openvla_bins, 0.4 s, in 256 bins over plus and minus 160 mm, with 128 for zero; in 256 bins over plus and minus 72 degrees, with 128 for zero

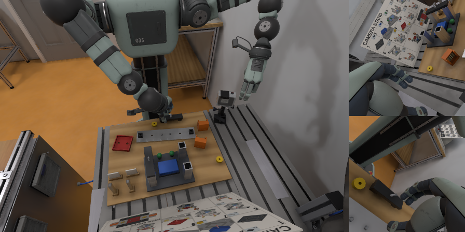R -32 -2 699, 21 67 71, 14 -74 65, 40, tips 13 13 104, 20 65 105, 6 66 105, -8 34 55. L 245 -84 617, 2 66 75, 32 -72 62, 44, tips 12 -11 104, 20 -68 105, 5 -68 105, -8 -34 56. Base. Camera 635, 0 -66 -75

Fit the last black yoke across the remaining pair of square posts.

139 115 174 128 113 105 126 128 128 128 128 128 128 128 128 128 128 128 128 128 128 128 128 128 128 141 128 128 128 128 128 128 128 128 128 128 128 128 128 128 128
